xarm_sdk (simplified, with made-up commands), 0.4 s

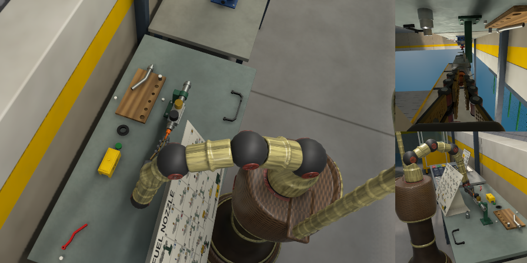R 539 -110 165, -8 -100 0, 100 -8 0, 7. Base. Camera 374 526 1556, 2 -46 -89, -97 -23 9
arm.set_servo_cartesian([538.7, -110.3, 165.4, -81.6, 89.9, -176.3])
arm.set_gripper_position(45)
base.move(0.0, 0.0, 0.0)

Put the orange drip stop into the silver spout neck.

arm.set_servo_cartesian([538.0, -123.2, 165.5, -75.1, 89.9, -169.8])
arm.set_gripper_position(0)
base.move(0.0, 0.2, 0.0)
